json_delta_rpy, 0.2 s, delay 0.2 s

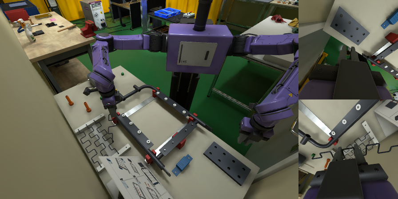R 503 -394 217, 0 0 -100, 95 32 1, 38. L 560 200 181, 0 0 -100, -26 -97 0, 15. Base. Camera 901 -149 750, -68 -12 -73, -15 99 -2

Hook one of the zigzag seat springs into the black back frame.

{"right": {"position": {"x": -2.2, "y": 52.7, "z": -9.4}, "rotation": {"roll": 0.2, "pitch": 0.2, "yaw": -10.0}, "grip": 0.00}, "left": {"grip": 0.00}}
